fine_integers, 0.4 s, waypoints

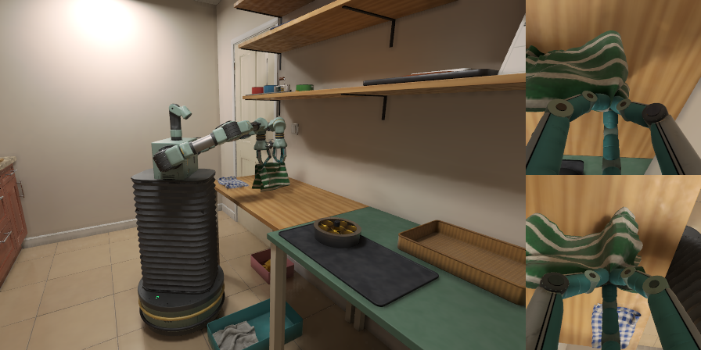R 521 106 211, 6 -1 -100, -97 -22 -5, 3, tips 0 -14 143, 6 -1 144, -9 -1 145. L 636 210 212, 6 -1 -100, 30 96 1, 3, tips 0 4 146, 11 -6 143, -8 -9 146. Base. Camera 632 -1552 546, -6 97 -24, 100 7 1
52130,10554,21147,-24311,19408,-774,328,0,-1436,14323,592,-65,14427,-858,-64,14453,63620,20960,21201,4609,30428,25,264,0,365,14574,1051,-634,14296,-827,-875,14647,0,0,0

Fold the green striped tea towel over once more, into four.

54874,8146,21350,-25966,16756,-1389,1364,0,6,13557,-1896,-1079,12415,1929,-1164,12373,63955,20707,21445,1515,30387,-22,1889,0,-1885,13045,-1033,585,12788,1975,1125,12344,-6,1,0
